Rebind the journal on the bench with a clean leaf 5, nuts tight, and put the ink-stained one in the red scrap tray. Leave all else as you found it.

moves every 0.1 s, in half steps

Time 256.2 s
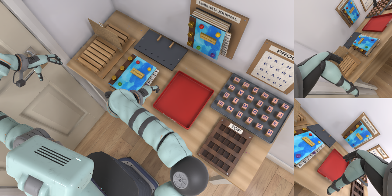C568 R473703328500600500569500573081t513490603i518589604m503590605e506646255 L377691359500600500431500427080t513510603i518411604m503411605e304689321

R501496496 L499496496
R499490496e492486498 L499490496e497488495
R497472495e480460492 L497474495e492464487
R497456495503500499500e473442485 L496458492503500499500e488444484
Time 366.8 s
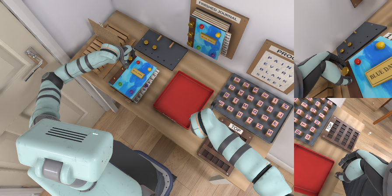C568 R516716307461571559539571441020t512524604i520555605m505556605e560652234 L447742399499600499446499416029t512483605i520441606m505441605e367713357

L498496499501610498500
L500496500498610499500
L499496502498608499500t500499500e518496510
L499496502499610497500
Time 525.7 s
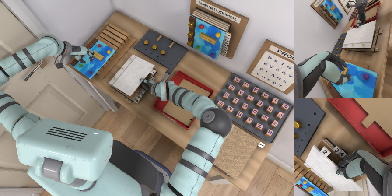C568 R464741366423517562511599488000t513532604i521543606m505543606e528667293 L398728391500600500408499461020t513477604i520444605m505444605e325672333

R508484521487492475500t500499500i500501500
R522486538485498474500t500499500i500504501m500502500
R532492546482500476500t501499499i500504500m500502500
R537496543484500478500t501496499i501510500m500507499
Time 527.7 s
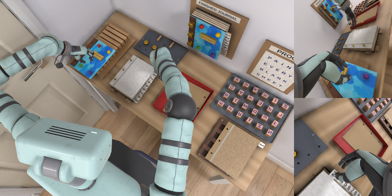C568 R484739373449577539561564454021t513523604i520556605m505556606e505657300 L398728392500600500408500461020t513477604i520444605m505444605e325672333

R556466428
R563480421499500502500
R563486419
R563488419
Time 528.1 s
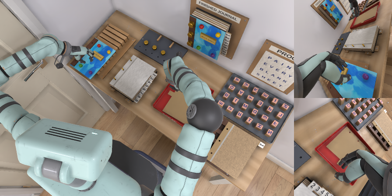C568 R497734357449576540561565454021t513523604i520556605m505556606e520644290 L398728391500600500408500461020t513477604i520444605m505444605e325672333

R561490419499500502500
R561492419
R561492419
R561492419e564492430
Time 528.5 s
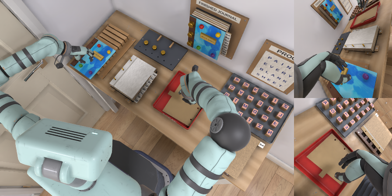C568 R509733342448576540560565454021t513523604i520556605m505556606e532637277 L398728391500600500408500461020t513477604i520444605m505444605e325672333

R561492419500500500500e573508422
R561494419e571516415
R561496419e564520409
R563496421499500502500e554520408
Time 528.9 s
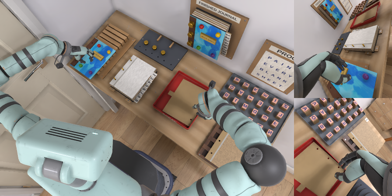C568 R525732322448575541560566454021t513523604i520556605m505556606e548639257 L398728391500600500408500461020t513477604i520444605m505444605e325673333

R563496421e546524406
R563496421e539528401
R562498423e531532403
R564498424500498500500e520530402
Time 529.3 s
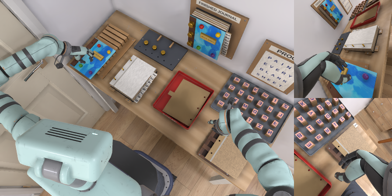C568 R539731306448575541560566454021t513523604i520556605m505556606e557645235 L398728391500600500408500461020t513477604i520444605m505444605e325672333

R565496426e510524409
R566498429500500500500e502524419
R566500429e497524422
R568506431501500503500
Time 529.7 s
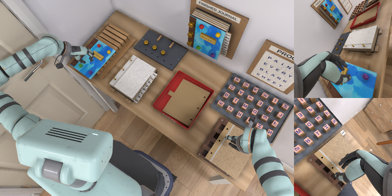C568 R554731290447574541559567455021t513523604i520556605m505556606e558651215 L398728391500600500408500461020t513477604i520444605m505444605e325672333

R570518436
R569536442501500503500
R564546449
R555546459502500501500
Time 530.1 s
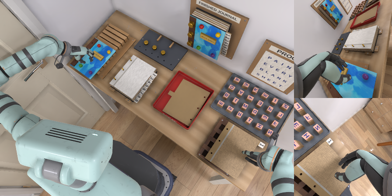C568 R569739277445573542558569456021t513523604i520556605m505556606e557655207 L398728391500600500408500461020t513477604i520444605m505444605e325672333

R541536469
R522518482
R506504494
R499498497500502500500
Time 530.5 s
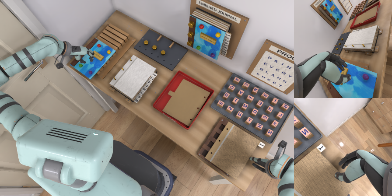C568 R575744273445572542558569457021t513523604i520556605m505556606e558657207 L398728391500600500408499461020t513477604i520444605m505444605e325672333

hold
hold
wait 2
R498498499
R497498501
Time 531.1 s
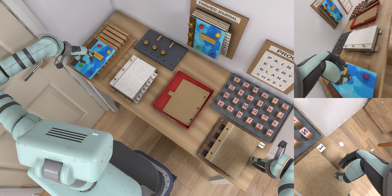C568 R575744273445572543557569456021t513523604i520556605m505556606e558657207 L398728391500600500408499461020t513477604i520444605m505444605e325672333

hold
hold
hold
R498516499
